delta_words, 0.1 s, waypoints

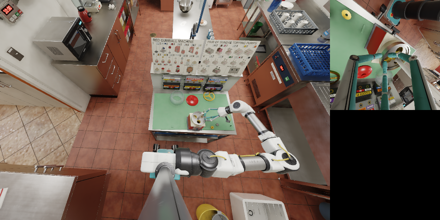R 364 940 339, -50 86 4, -86 -50 1, 21, tips 0 -17 200, 14 8 200, -15 8 200. Base. Camera 2026, -1 92 40, 100 1 0

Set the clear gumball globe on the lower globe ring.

R right 31 up 32 away 39 tipaway 6 cw 1 tipleft 6 close 1t500499500i500500500m501500500 B500500500
